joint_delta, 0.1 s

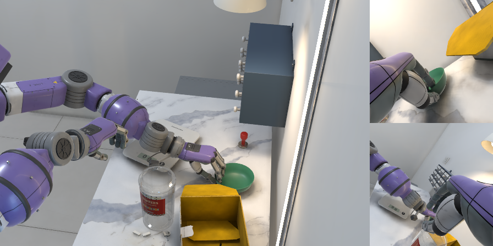R joints 151 33 -95 110 93 -31 21, 500 106 262, 17 38 -91, 36 83 42, 26, tips 15 26 124, 21 67 125, 4 67 125, -12 68 121. L joints 108 53 -86 80 14 -25 74, 750 294 26, 53 -3 -85, -85 5 -53, 0, tips 16 -37 123, 21 -54 125, 4 -50 124, -12 -50 122. Torso joints 251. Camera 806 -717 1000, -12 79 -61, 99 16 1

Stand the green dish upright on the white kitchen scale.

Rt500500500i500500500m500500500 Lt501486495i500511496m500502499r501502499
